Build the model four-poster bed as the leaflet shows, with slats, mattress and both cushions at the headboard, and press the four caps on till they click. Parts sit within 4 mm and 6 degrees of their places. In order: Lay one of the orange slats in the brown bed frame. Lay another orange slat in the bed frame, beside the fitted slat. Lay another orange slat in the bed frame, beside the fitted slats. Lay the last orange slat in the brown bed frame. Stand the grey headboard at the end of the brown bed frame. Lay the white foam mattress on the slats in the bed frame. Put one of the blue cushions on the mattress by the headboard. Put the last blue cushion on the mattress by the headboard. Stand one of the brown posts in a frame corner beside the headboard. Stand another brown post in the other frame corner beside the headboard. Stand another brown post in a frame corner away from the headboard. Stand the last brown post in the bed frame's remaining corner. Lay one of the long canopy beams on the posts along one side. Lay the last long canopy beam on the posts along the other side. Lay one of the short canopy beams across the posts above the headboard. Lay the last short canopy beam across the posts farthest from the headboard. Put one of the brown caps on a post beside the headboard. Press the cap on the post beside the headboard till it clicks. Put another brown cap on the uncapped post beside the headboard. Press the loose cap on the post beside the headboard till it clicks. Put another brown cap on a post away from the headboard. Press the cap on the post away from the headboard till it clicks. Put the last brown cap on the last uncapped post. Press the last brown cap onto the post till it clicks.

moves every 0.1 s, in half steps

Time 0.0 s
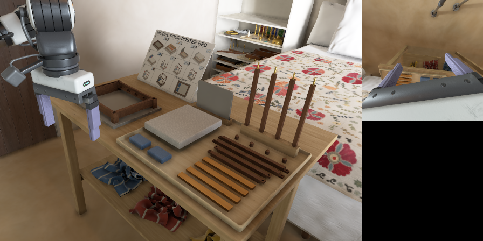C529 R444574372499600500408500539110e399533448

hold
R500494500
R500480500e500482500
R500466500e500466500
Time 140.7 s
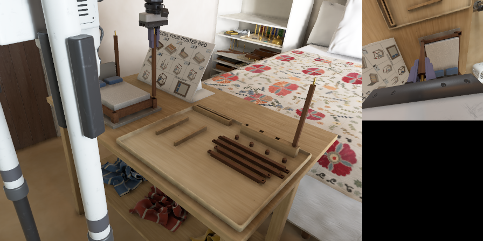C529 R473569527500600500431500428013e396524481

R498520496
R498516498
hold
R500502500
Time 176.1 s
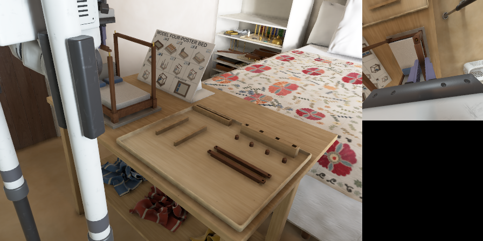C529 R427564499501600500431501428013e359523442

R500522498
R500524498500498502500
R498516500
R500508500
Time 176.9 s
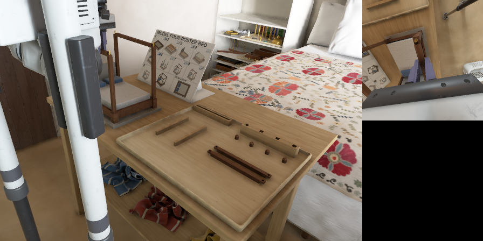C529 R427568499501600500431500427013e359525442

hold
hold
hold
hold
hold
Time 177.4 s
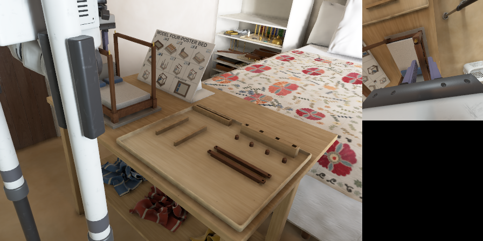C529 R427568499500600500431500427028e358525442

hold
hold
R502474500
R510450495
R537444478
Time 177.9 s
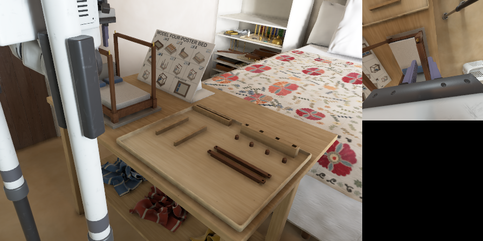C529 R429562498500600500432500427028e359523442

R570460460
R597482449
R609502442e542458542
R613520438
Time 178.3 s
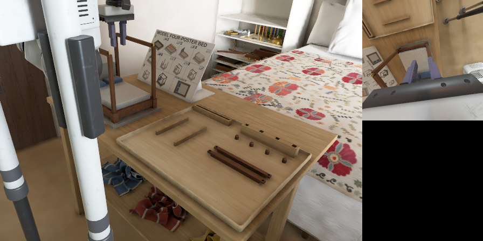C529 R449559487500600500431500427028e366515449

R611532438e554488567
R609544442e561512583
R607554444e571528592
R605558442e587530593
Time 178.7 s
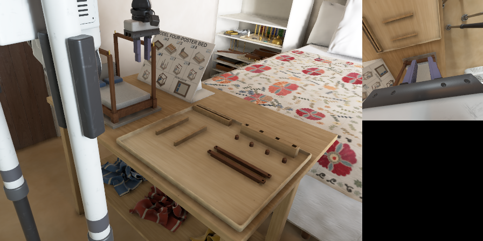C529 R471568475499600500432500427028e379515465

R607556442
R605556442e608510576
R605556442e620526575
R607558442e630528567
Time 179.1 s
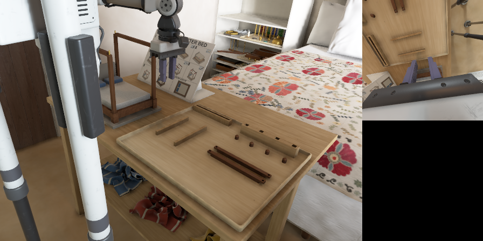C529 R493580463499600500431499427028e402518482

R607556444
R607556442
R607554442
R607556444
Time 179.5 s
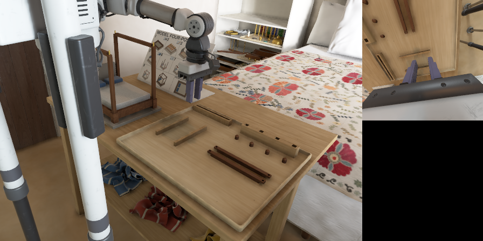C529 R512590452499600500432499427028e431521490

R607556444
R607556444
R607556444
R607556444500502498500
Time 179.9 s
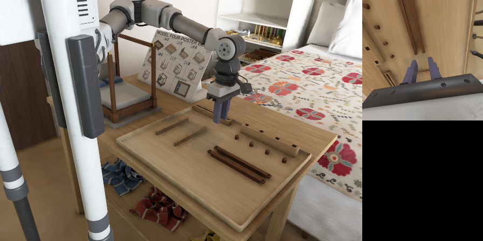C529 R534602441499600500431499427028e460526489

R609554444
R607554444
R599552448
R578540462
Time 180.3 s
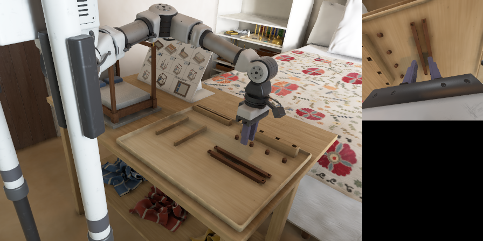C529 R557615428498600500431499428028e484534480

R553528475
R531516488
R518508495
R508502500
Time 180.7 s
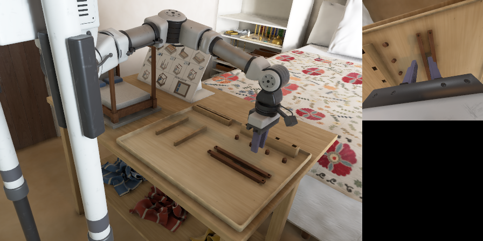C529 R563618425499600500431499428028e491537476

hold
hold
hold
R500520500
R500542500
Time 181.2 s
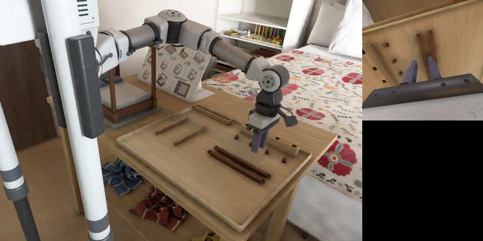C529 R563619425499600500431500428028e492538476

R500562500
R500570500
R500564500
R500550500
